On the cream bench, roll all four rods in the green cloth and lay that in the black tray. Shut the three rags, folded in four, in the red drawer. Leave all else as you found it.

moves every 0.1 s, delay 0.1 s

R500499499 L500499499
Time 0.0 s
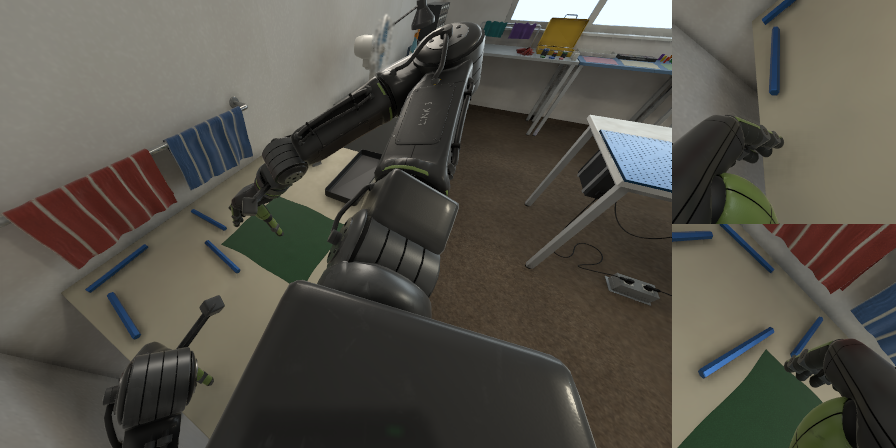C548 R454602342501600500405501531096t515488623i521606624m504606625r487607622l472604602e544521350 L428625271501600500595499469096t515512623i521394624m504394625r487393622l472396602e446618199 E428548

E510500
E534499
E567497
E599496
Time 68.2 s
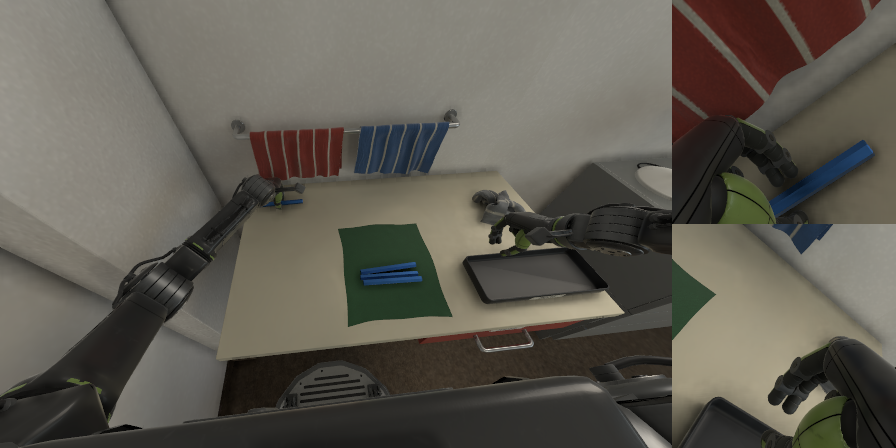C551 R606616329500600500490500600021t515529624i524565626m506565626r490540566l479539560e626515253 L453638389498599516512516402028t515475624i523432625m506431626r490460566l479461560e421595289 E494550

L499501499
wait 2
Lt499500501
Lt500496501i500504501m500506500
Lt500496500i500504500
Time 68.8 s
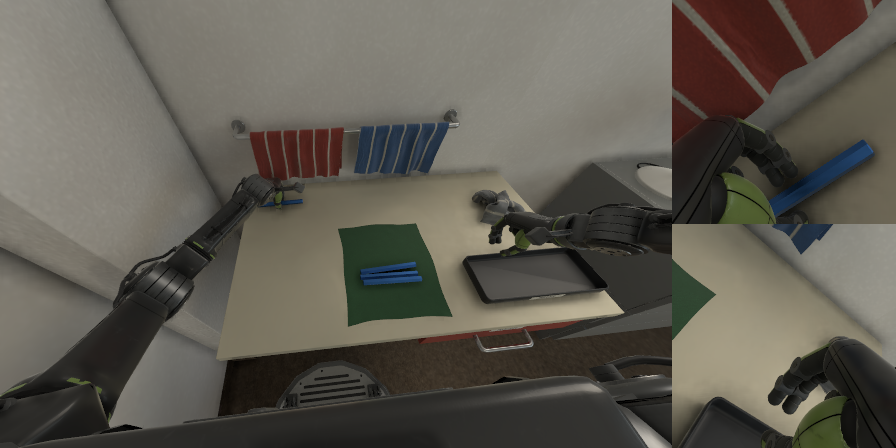C551 R606616329500600500490500600021t515529624i524565626m506565626r490540566l479539560e626515253 L453638390499599515512515402028t515475624i523432625m506431626r490460566l479461560e421595290 E494550

Lt500494500i500505500m500506500
Lt500494500i500506500m500506500
Lt500495500m500506500
Lt500495500i500505500m500506500
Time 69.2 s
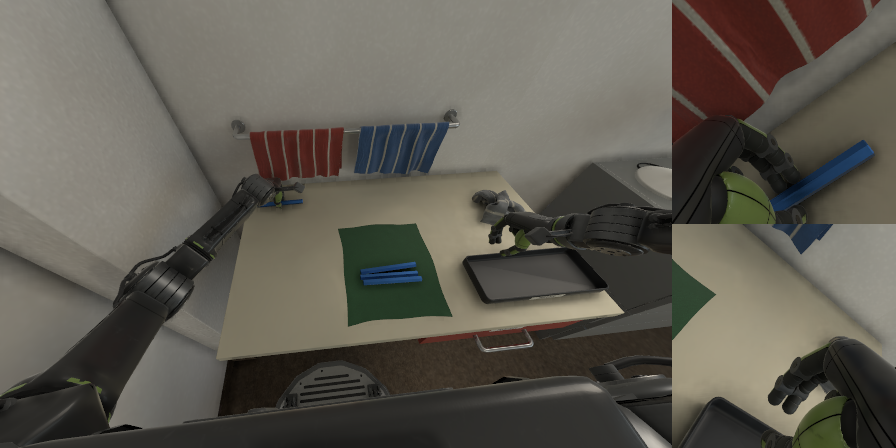C551 R606616329500600500490500600021t515529624i524565626m506565626r490540566l479539560e626515253 L453638390499599515512515402016t515469625i524438626m506439626r490460566l479461560e421595290 E494550

Lt500499499i500506499m500501499
Li500506499m500500499
Lt500494498i500502499m500503498
Lt500489498i499503499m500506499r500500498l500500498
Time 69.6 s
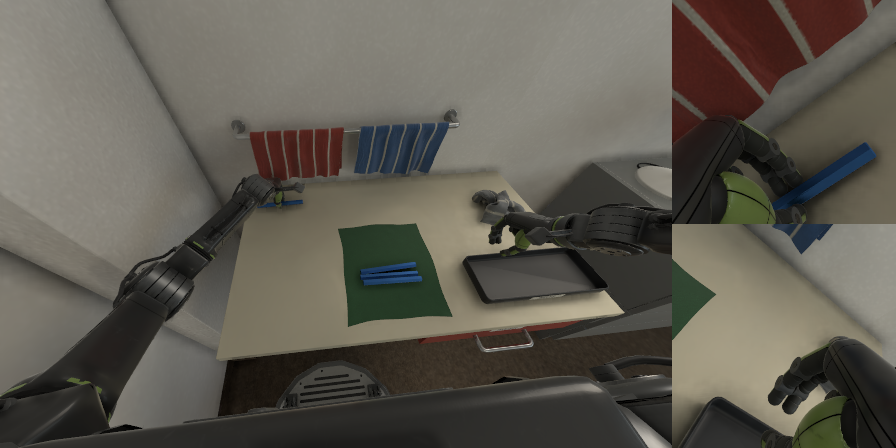C551 R606616329500600500490500600021t515529624i524565626m506565626r490540566l479539560e626515253 L453638390499599515512515402013t515469624i524442626m506441625r490460566l479461560e421595290 E494550

Lt501485496i499504498m499507498r500500497
Li499506498l500500497
Lm499507497r500500497l501500497
Lr500500497
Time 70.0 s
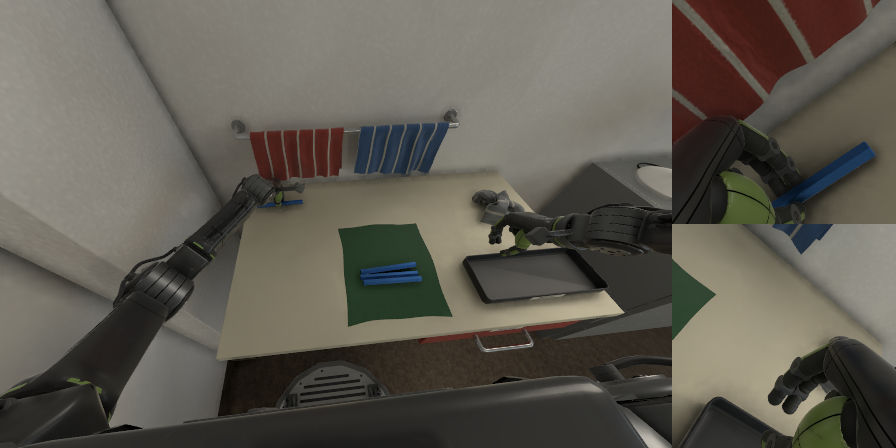C551 R606616329500600500490500600021t515529624i524565626m506565626r490540566l479539560e626515253 L453638390499599515512515402011t515467624i524442625m506442626r490460563l479461557e421595290 E494550

Lr500500497l501499498
Lr500500497l500500498
hold
Lr500499497l500500498
hold
L499499499
L499498498r499499498l500499498
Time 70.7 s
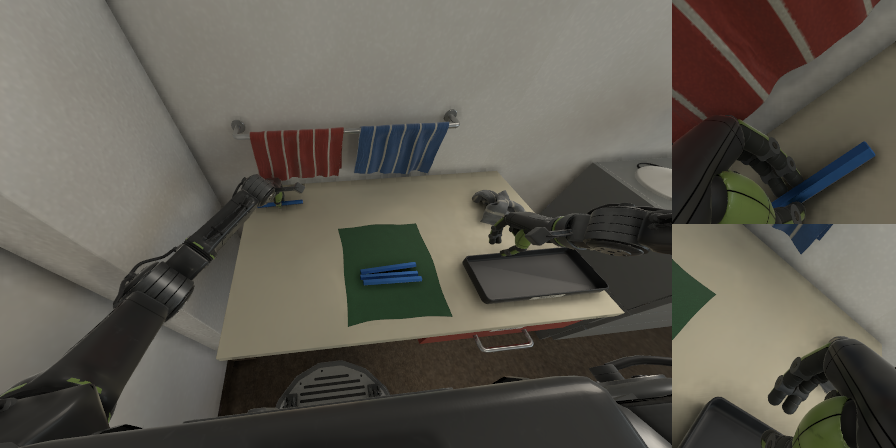C551 R606616329500600500490500600021t515529624i524565626m506565626r490540566l479539560e626515253 L453638390498599515512515402010t515467624i524442625m506442626r491460558l479460553e421595290 E494550

L499496498
L500493497
L501490496t501488497m500508496r500498499l500499499
L503490494
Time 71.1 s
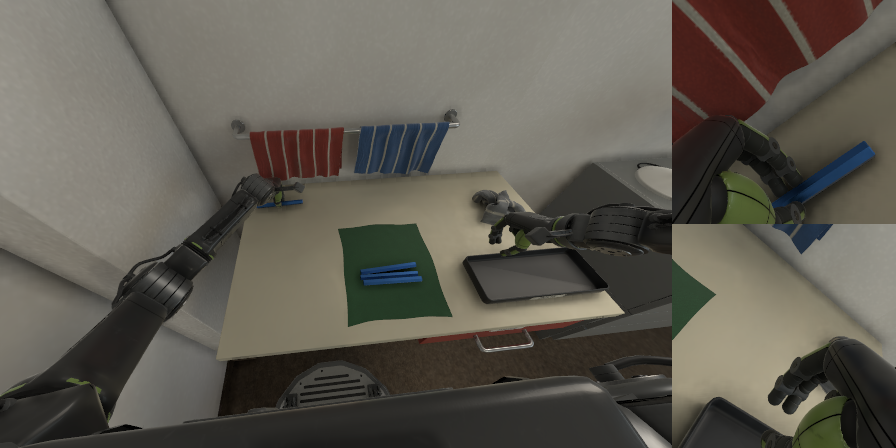C551 R606616329500600500491500600021t515529624i524565626m506565626r490540566l479539560e626515253 L453637389498599515512515402010t515467624i524442625m506442626r490459556l478459551e421595289 E494550

L504492493
L505494492t500493498i499503499m500502500
L506495492499500500500
L507496492t499502502i501501501m500500502r500503510l501503509
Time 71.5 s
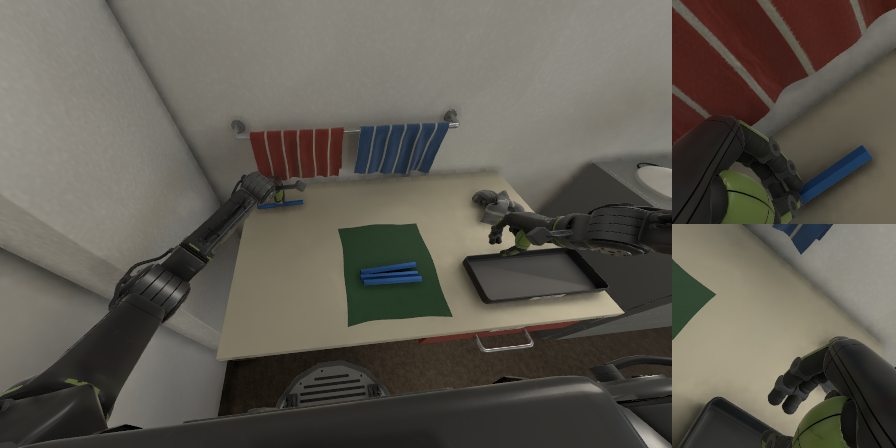C551 R606616329500600500490500600021t515529624i524565626m506565626r490540566l479539560e626515253 L455634386498599515512515402000t516457622i523447624m506449623r490457556l478458551e419595288 E494550

L507497493499500500500m500501502
L506498493t499501502i501502501r500502509
L504498495i500501500m500499500
L502499497t500495499i499502500m500502499r500499500l500499500
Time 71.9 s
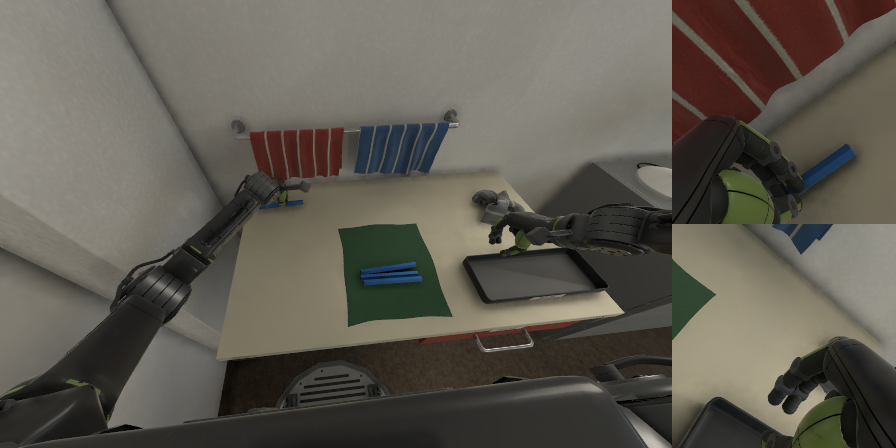C551 R606616329500600500490500600021t515529624i524565626m506565626r490540566l479539560e626515253 L458633384498599514512514402000t515459624i524447625m506449625r490460565l479461559e420596288 E494550

Lt501490497i498504499m500505498r500500497l500499498
Lt501488496i498506498m500507498l501500497
Lt500493497i499504498m500504498r500500498l501500498
L499499500t500497498i500501499m499500499
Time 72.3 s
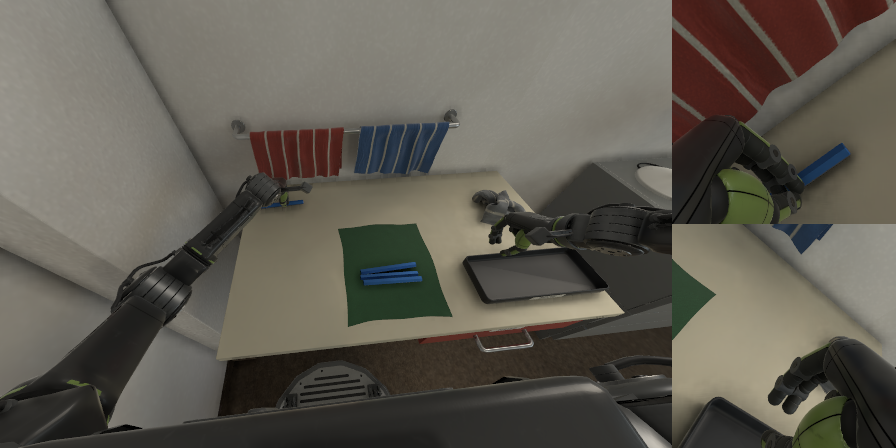C551 R606616329500600500490500600021t515529624i524565626m506565626r490540566l479539560e626515253 L459633383498599514512514402000t515457624i523449625m507450625r490460564l479461558e420596288 E494550

L498499501t500507500i501492501m500492500r500500501l500500501
L496500502t500515501i501488501m500486501r500500502l500500502
L495500503501499500500t500517501i501486500m500487500
L494500504i500489499m500488500r500500502l500500502
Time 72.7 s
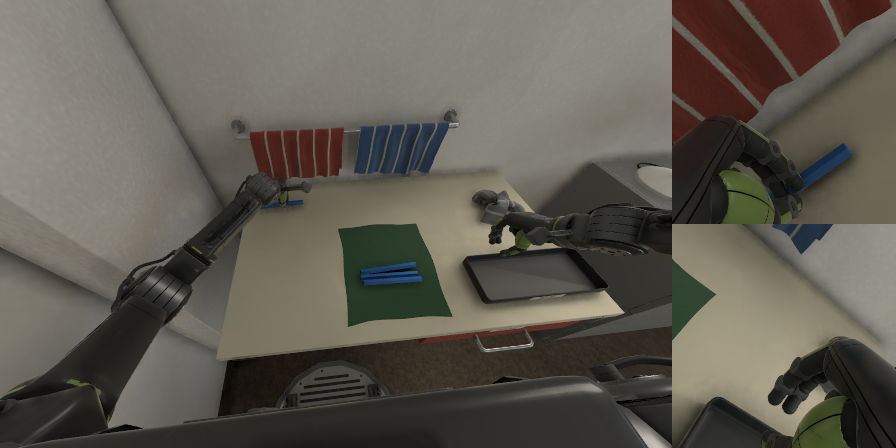C551 R606616329500600500490500600021t515529624i524565626m506565626r490540566l479539560e626515253 L458633384498599514512514402005t515463624i524443626m507444625r490460564l479461558e420596288 E494550

L493501504501499500500i499493500
L493501504
L494501504501499500500
L496500503
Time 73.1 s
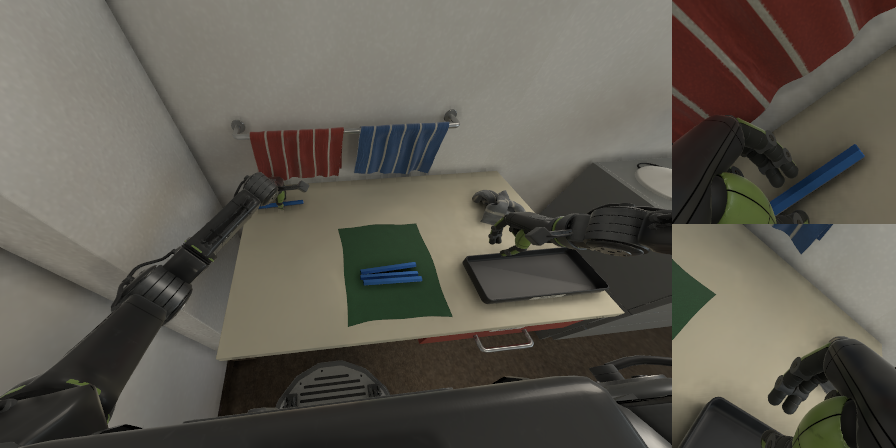C551 R606616329500600500490500600021t515529624i524565626m506565626r490540566l479539560e626515253 L456634386498599515513515402028t515475625i524432625m507432625r490460566l479461560e420596288 E494550

L497500501500499500500
L498499500
L498499500
hold
